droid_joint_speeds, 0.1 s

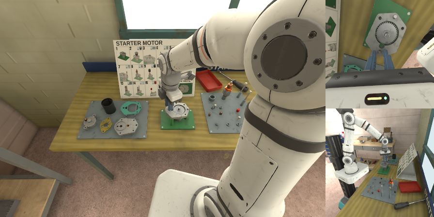R joints -35 10 121 0 49 84, 398 233 105, 0 0 -100, -76 -65 0, 19. Torso joints 407. Camera -3 167 605, 60 14 -79, 23 -97 0

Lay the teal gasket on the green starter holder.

[-0.01, -0.04, -0.04, 0.00, 0.09, 0.06, 0.83, 0.000]
